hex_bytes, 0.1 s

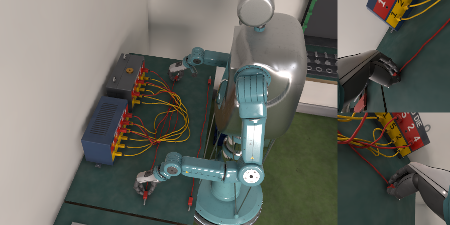R 77 1251 1415, 3 98 21, -98 0 19, 9, tips 15 35 124, 24 59 125, 6 60 125. L -58 1251 710, -3 98 -21, 98 -1 -19, 10, tips 15 -34 124, 24 -58 125, 7 -60 125. Base. Camera 2048, 2 73 68, 100 -3 0

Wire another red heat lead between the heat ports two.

7FD8007F1800800800FFF80080080080080080080080080080280A7F680B80381BFFF7F9811804800800800800800800800800800
